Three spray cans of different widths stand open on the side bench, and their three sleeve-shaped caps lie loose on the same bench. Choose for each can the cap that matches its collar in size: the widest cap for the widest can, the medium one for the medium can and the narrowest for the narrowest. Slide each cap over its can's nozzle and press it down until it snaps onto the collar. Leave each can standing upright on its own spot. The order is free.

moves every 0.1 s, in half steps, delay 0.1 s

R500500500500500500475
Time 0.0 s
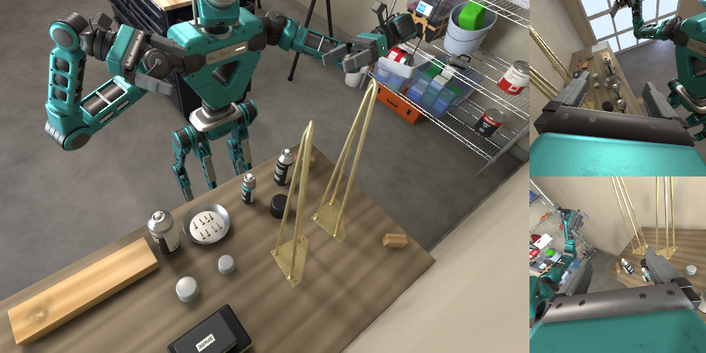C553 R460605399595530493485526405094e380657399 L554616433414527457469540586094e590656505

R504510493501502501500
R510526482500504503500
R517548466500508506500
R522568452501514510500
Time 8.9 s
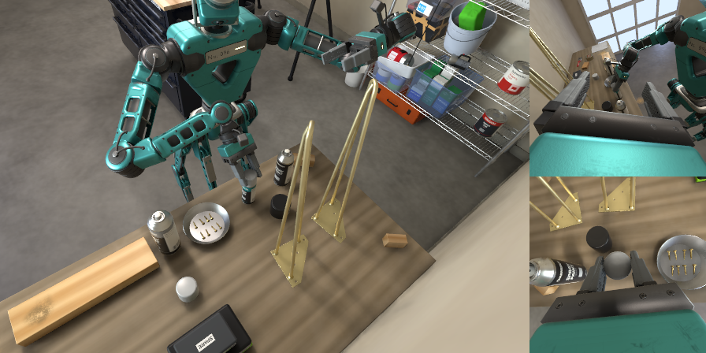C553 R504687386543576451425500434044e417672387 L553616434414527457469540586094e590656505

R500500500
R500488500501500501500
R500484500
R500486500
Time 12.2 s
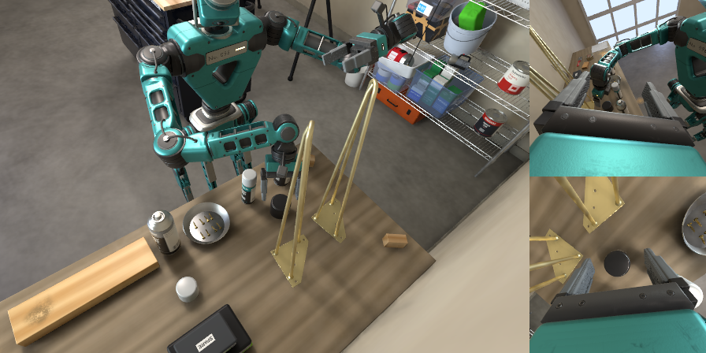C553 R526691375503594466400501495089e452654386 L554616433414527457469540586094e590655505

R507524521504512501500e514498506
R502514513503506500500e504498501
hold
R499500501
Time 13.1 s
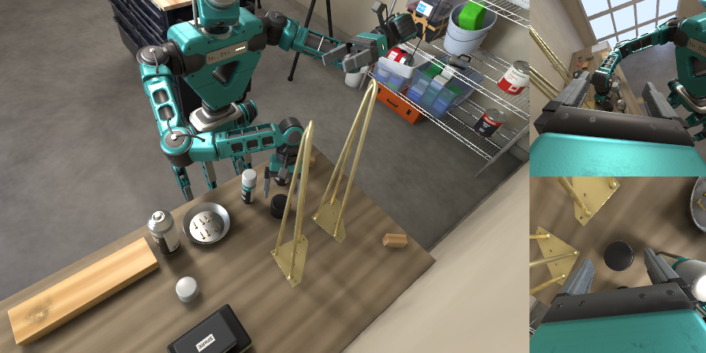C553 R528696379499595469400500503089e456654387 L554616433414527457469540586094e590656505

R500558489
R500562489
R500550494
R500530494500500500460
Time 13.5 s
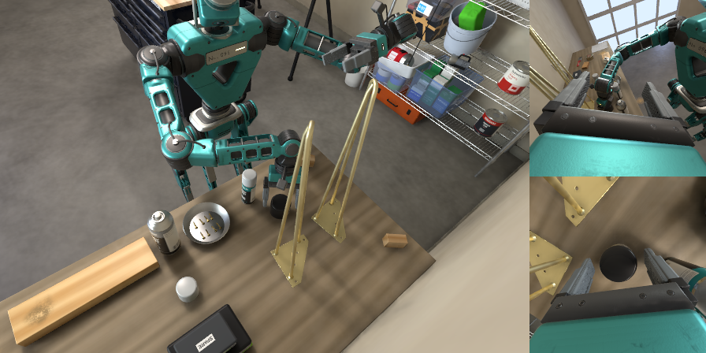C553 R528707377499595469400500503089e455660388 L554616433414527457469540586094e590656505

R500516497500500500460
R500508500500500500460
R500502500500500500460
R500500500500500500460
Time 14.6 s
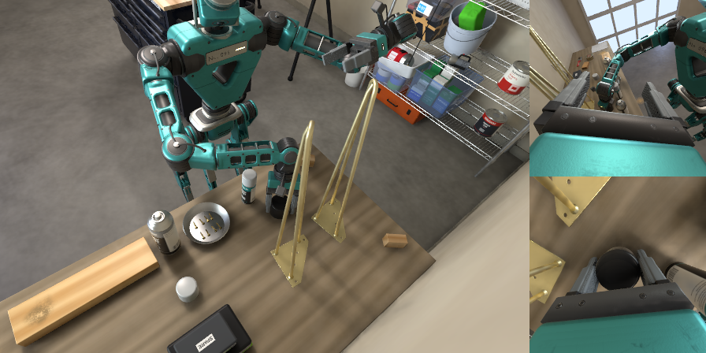C553 R528712376499595469400500503066e455662388 L554616433414527457469540586094e590656505

R497458497
R486434492500498500500
R474420486500496500500
R460414475500492500500
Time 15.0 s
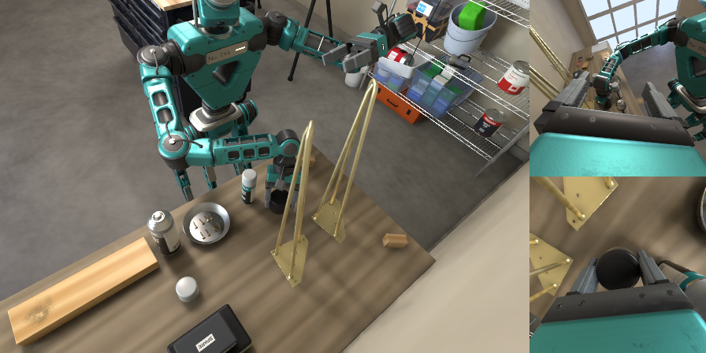C553 R526701375500595469400500502066e454658387 L554616433414527457469540586094e590656505

R446420469501490501500
R435428467501490501500e432448478
R428436465500488500500
R422444465500488500500
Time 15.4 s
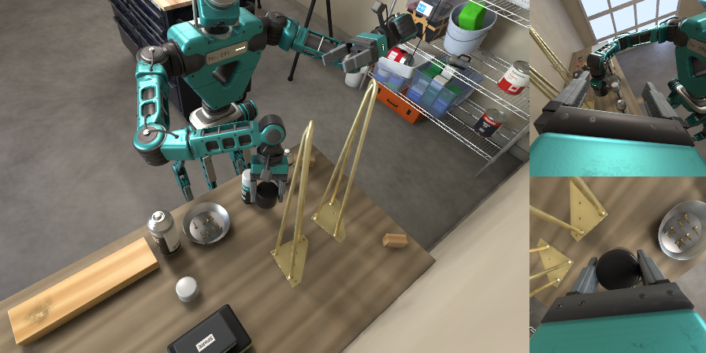C553 R513684369502595469400500494066e442648382 L554616433414527457469540586094e590656505

R419450465501486501500
R418452464501486501500
R416456465500486500500
R412460467500486500500
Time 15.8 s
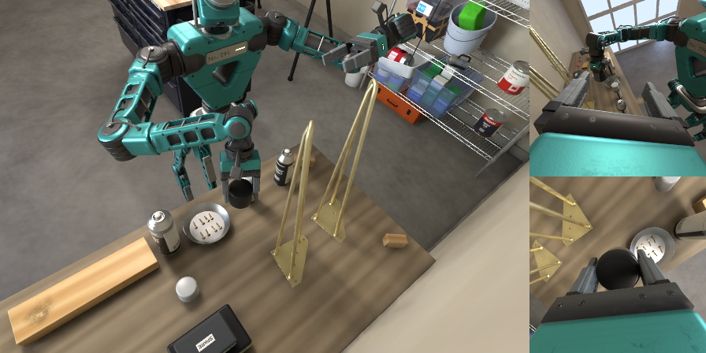C553 R495672361505595470401500483066e424643381 L554616433414527457469540586094e590656505

R409462467500486500500
R409466467499486501500
R409470467499488501500
R406478467501488501500
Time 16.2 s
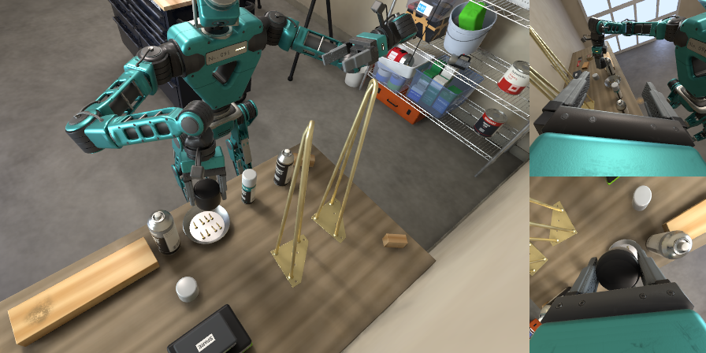C553 R474664354509595470404500472066e405641384 L554616433414527457469540586094e590656505

R406486467501490501500
R411496468500492500500
R421504472500492500500
R443508478
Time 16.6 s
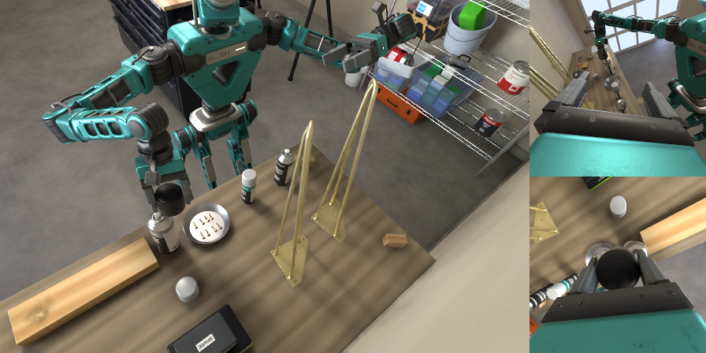C553 R454662347511595471406500465066e390641391 L554616433414527457469540586094e590656505

R465508485
R484506493
hold
R500500500
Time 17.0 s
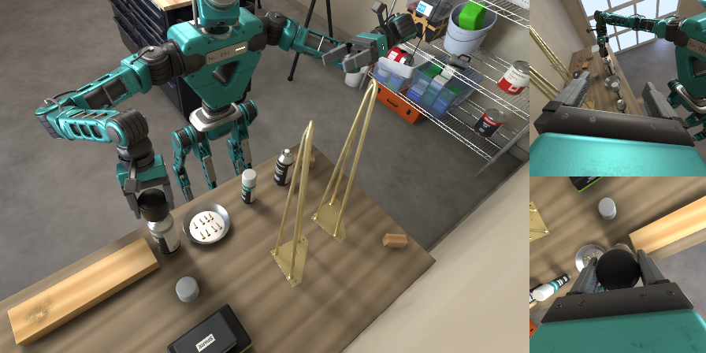C553 R447663344511595471407500464066e384641395 L554616433414527457469540586094e590656505

R500500500500498500500
hold
hold
R501510501
R501520501
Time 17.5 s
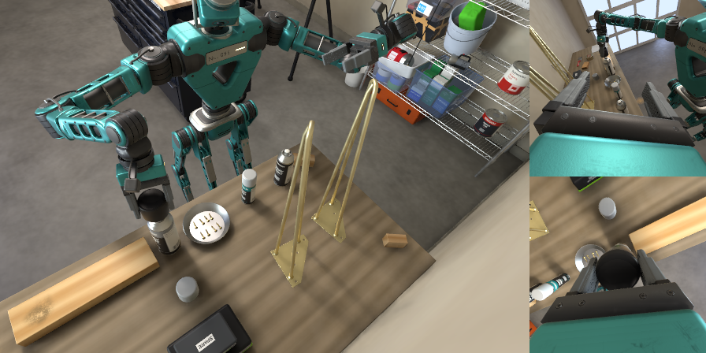C553 R447663344512595471407500463066e383641395 L554616433414527457469540586094e590656505

R500528500
R499532499
R499532499
R500526500
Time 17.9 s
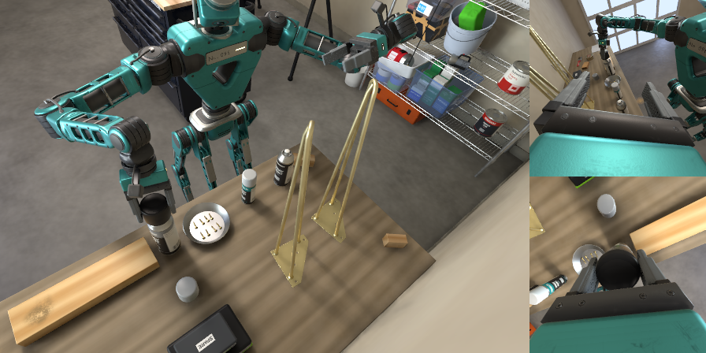C553 R447669344511595472407500463066e382643396 L554616433414527457469540586094e590656505

R501522501
R500520500
R500518500
R500516500
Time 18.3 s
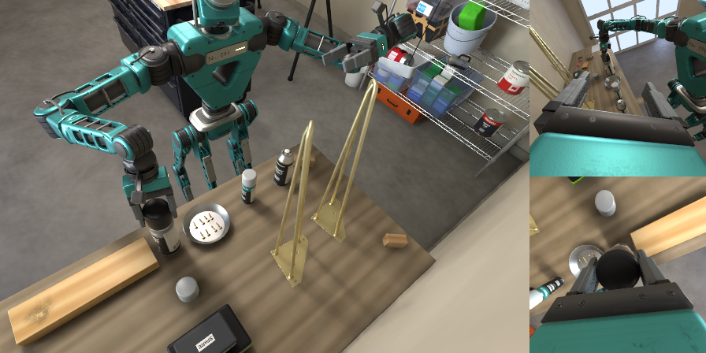C553 R447675344511595471407500463066e381643397 L554616433414527457469540586094e590656505

R500522500501500501500
R500530500
R500536500504500501500
R499544501
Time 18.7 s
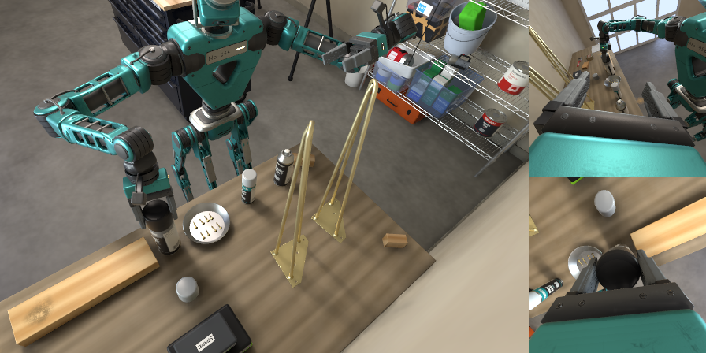C553 R447675344512595470407500463066e380644397 L554616434414527457469540586094e590656505

hold
hold
hold
R499522501
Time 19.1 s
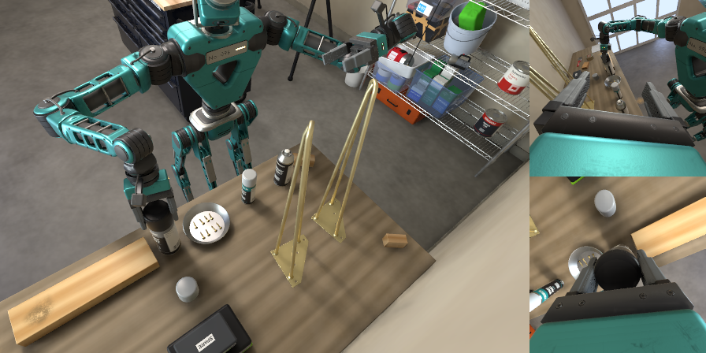C553 R447677344513595471407501464066e380644397 L554616434414527457469540586094e590656505

R499510501
R499498501501498504500
R499488501
R499484501
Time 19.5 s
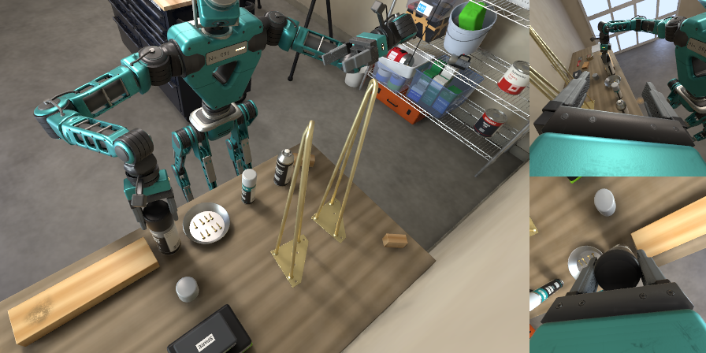C553 R447677344512595471407501464066e380644397 L554616433414527457469540586094e590656505

R500484500
hold
hold
hold
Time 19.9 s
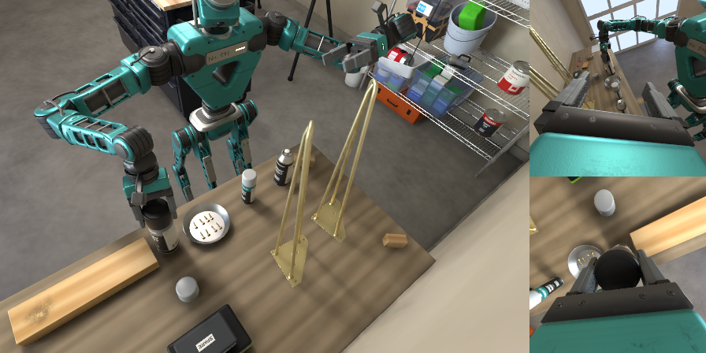C553 R447675344511595472407500463066e381644397 L554616433414527457469540586094e590656505

R501504501
R501512501
R499510501
R499502501500500500523
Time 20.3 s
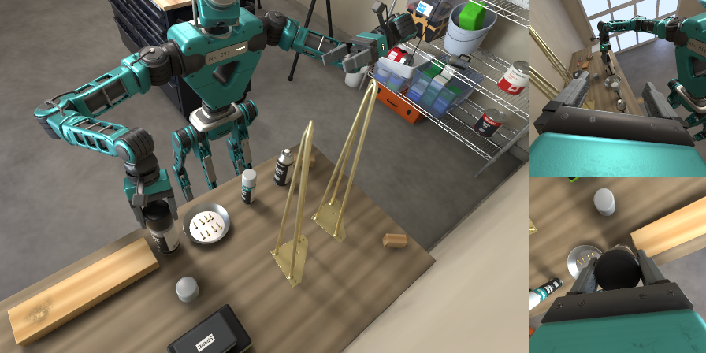C553 R447676344511595472407500463066e381644397 L554616433414527457469540586094e590656505

hold
hold
R500500500
hold
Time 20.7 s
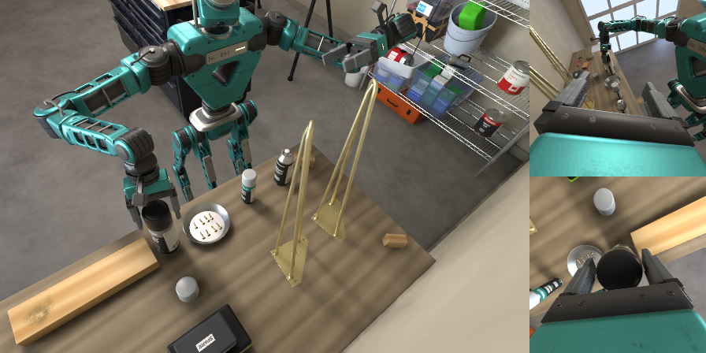C553 R447676344511595471407500463085e381644397 L554616433414527457469540586094e590656505

hold
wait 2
R501486493e504492496
R504472482499500499500e511492489
R512470459496492496500e520496483
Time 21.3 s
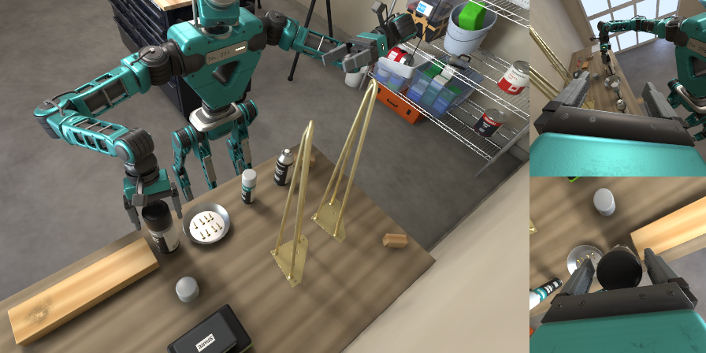C553 R447675344511595472407500463089e381643397 L554616433414527457469540586094e590655505

R521478439494482494491e527500479
R522488432491476492500e524500481
R521498433490472487500e520502486
R518504439490470487500
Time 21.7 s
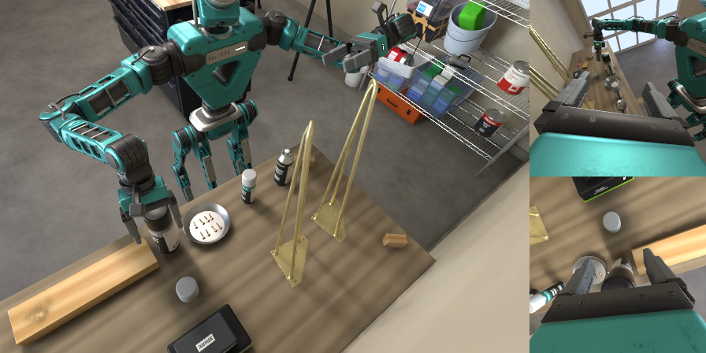C553 R451670332519593469412502453081e387643393 L554616433414527457469540586094e590656505

R517510443489470489500
R517514449487470487500
R515516453487470487500
R514520455489470489500
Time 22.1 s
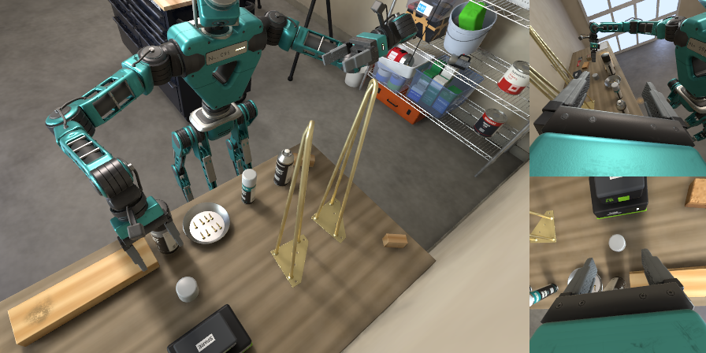C553 R455672319535588469426505433080e390644391 L554616433414527457469540586094e590656505

R512528462489470489500
R513538470490470487500
R511544480490470487500
R511550494489470489500
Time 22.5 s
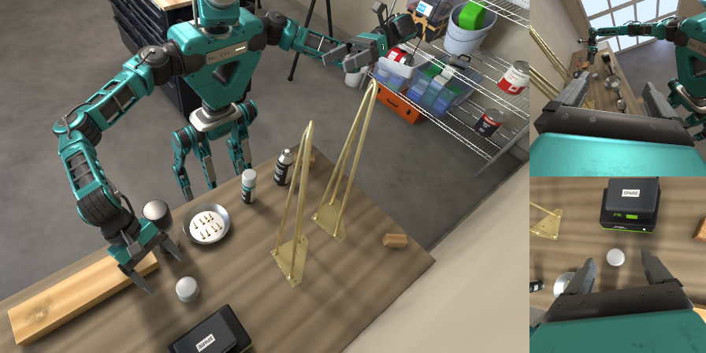C553 R458678311550582472444506418080e394648389 L554616433414527457469540586094e590656505

R509554508489470489500
R509556517489472489500
R509554523490476490500
R509542520493484493500
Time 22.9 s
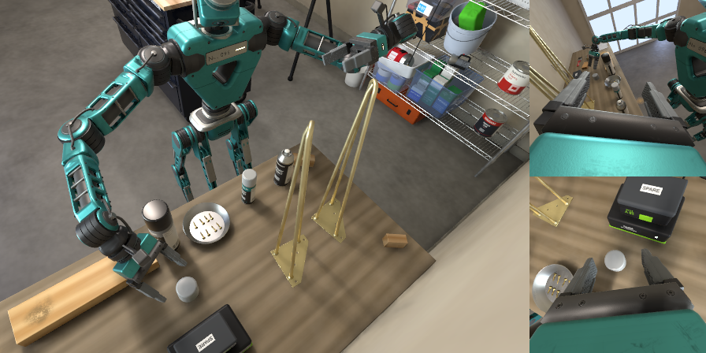C553 R460690311562575478464502407080e393653390 L554616433414527457469540586094e590656505

R506528514497490497500
R503514508
R503506503500498500500
hold
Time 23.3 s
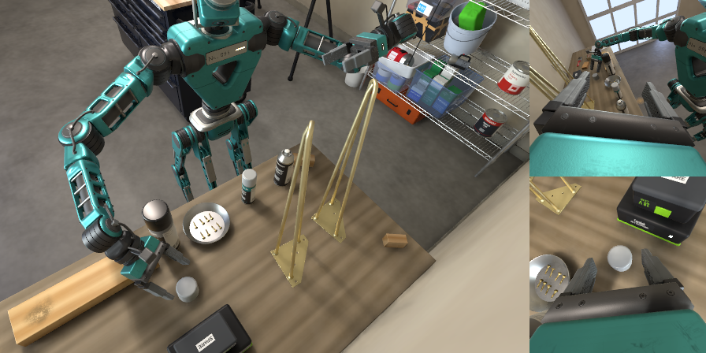C553 R461697315566572481473500404080e392656391 L554616433414527457469540586094e590656505

R500500500
hold
hold
R508516497
R517536494
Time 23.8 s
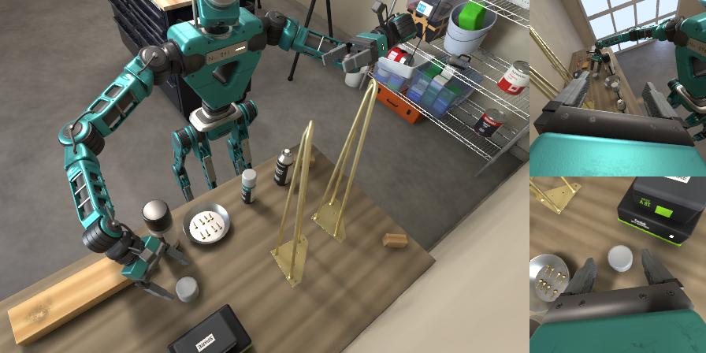C553 R461697315567572481473500404080e392656391 L554616433414527457469540586094e590656505

R521550493
R521554493
R516542496
R511528497500500500460
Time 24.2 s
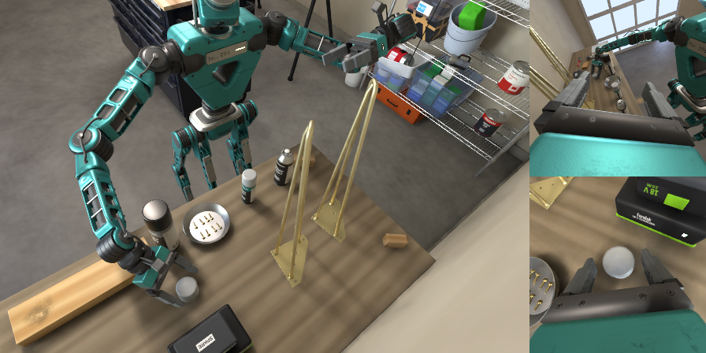C553 R466708313567572482473500404080e397661389 L554616433414527457469540586094e590656505

R507516499500500500460
R503506500500500500460
R500502500500500500460
R500500500500500500460
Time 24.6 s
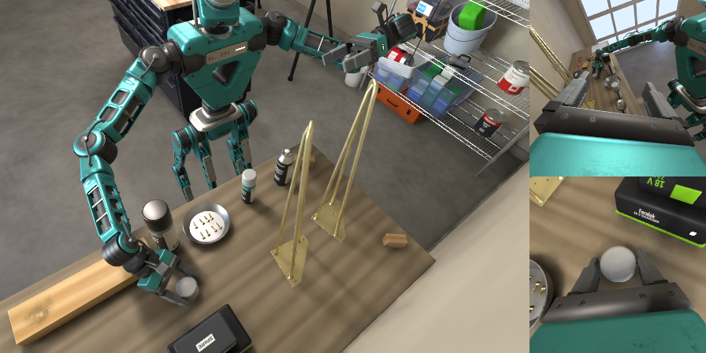C553 R467711313567572482473500404059e399662389 L554616433414527457469540586094e590656505

R500500500500500500460
R500500500500500500490
R500500500500500500490
R500500500500500500490
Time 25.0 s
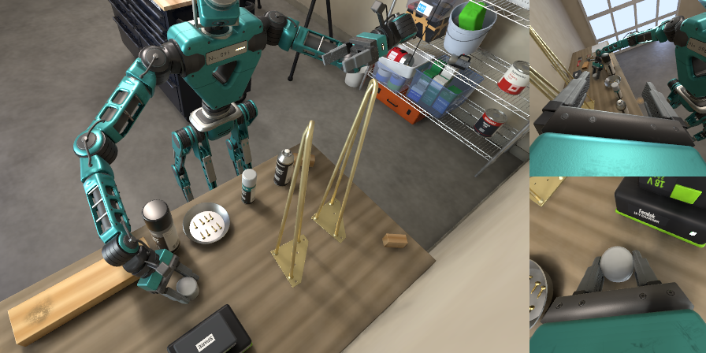C553 R467711313567572482473500404051e399663389 L554616433414527457469540586094e590656505

R500500500500500500490
hold
hold
R501480499
R506458497
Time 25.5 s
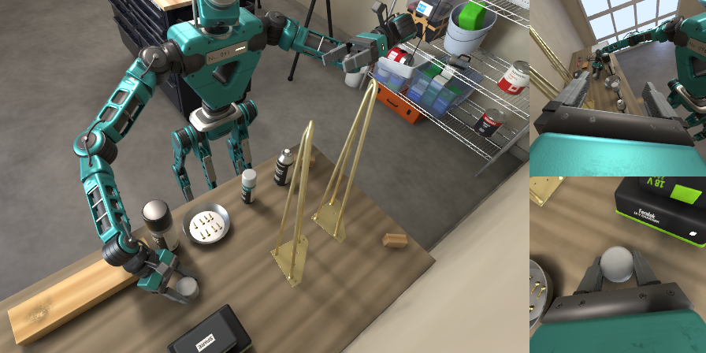C553 R467711313567572482473500404051e399663389 L554616433414527457469540586094e590656505

R517436494
R531422494500502500500
R548416500
R559420508500502500500
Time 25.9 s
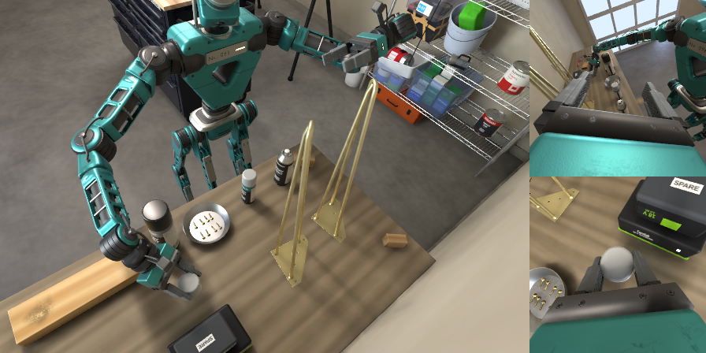C553 R471698312567572481473500404051e400658387 L554616433414527457469540586094e590656505

R568430525500504500500
R570440541e506474494
R567450555499502499500
R564456563500504500500
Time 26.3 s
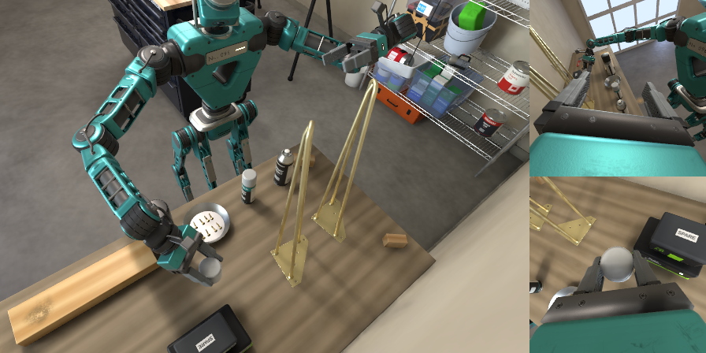C553 R485682317566572479470500404051e404652385 L554616433414527457469540586094e590656505

R560466573501504499500
R557468579501504499500
R552474584500504500500
R549478587500504500500
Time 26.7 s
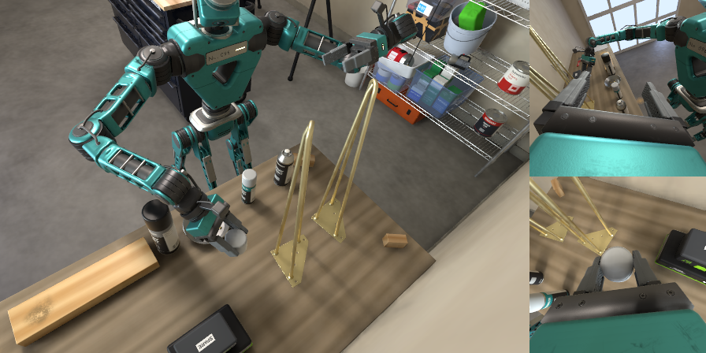C553 R499674332566572477467500405051e403649385 L554616433414527457469540586094e590656505

R544480589501504499500
R543482590501504499500
R542484592501504501500
R540488593501504501500
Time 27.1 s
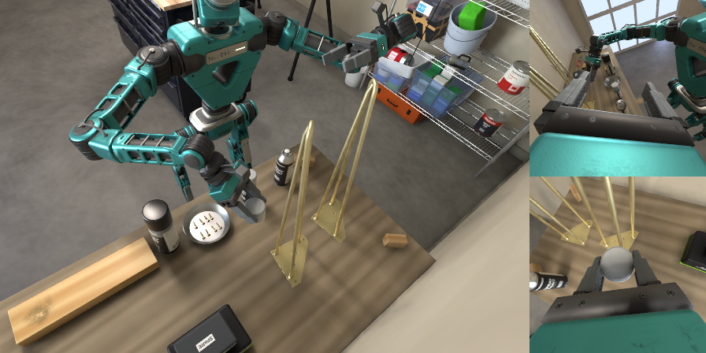C553 R510669352565571475464500407051e405648384 L554616433414527457469540586094e590656505

R539490594501504499500
R539490594501504499500e542488491
R536492595500504500500e551484491
R536496595500504500500
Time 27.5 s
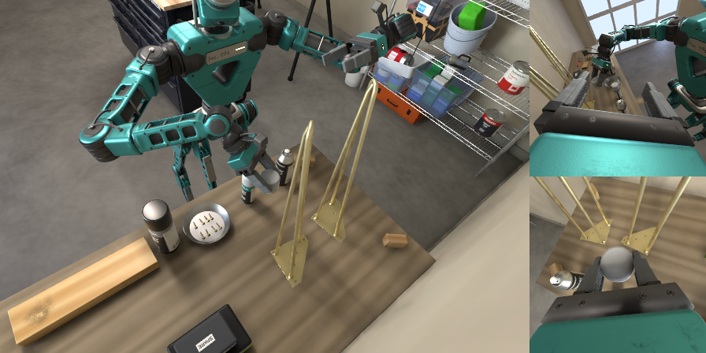C553 R519666373564572473461500408051e413646382 L554616433414527457470540586094e590655505

R536500595
R537502593501502501500
R535506587501502501500
R532508579500502500500
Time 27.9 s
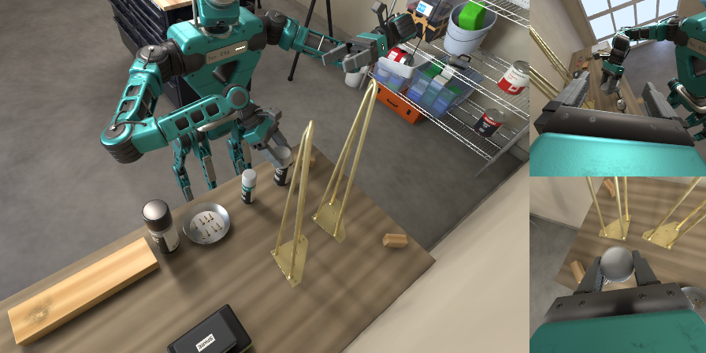C553 R527666394563572471459500409051e427645381 L554616433414527457469540586094e590655505

R524508558
R516506535
R507504516e513494501
hold
